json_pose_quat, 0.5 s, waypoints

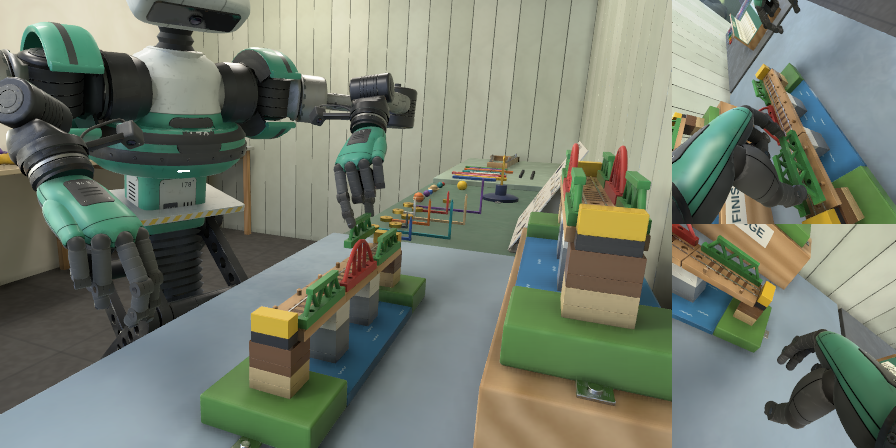R 472 -287 124, 1 0 -100, 98 20 1, 50, tips 15 14 125, 24 80 125, 6 79 125, -10 40 66, -22 39 60. L 455 98 166, 19 8 -98, -38 93 0, 46, tips 15 -5 125, 15 -87 126, 6 -45 63, -10 -43 56, -22 -42 50. Base. Camera 972 -464 331, -69 68 -23, 70 72 2
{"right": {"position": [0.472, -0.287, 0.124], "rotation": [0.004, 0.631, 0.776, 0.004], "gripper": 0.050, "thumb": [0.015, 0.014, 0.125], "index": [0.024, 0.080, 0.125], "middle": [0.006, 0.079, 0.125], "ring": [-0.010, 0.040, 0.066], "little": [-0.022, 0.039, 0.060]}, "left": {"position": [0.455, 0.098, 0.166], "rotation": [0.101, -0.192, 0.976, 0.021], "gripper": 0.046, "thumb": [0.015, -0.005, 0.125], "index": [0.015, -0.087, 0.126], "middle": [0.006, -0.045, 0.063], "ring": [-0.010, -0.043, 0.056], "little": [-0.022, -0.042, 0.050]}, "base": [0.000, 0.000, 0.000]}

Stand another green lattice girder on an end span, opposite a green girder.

{"right": {"index": [0.024, 0.079, 0.126]}, "left": {"position": [0.454, 0.101, 0.157], "rotation": [0.102, -0.188, 0.977, 0.019], "gripper": 0.031, "thumb": [0.016, -0.019, 0.125], "index": [0.016, -0.073, 0.125], "ring": [-0.010, -0.044, 0.056]}}
